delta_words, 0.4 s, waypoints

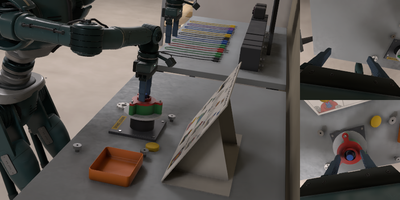R 29 590 1548, -1 100 0, -25 0 -97, 60. L 124 478 1923, 0 100 0, -27 0 -96, 110. Base. Camera 1540, 3 37 93, 100 -8 0

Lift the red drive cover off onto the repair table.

R down 5 cw 1 close 21 L right 0 B500500500
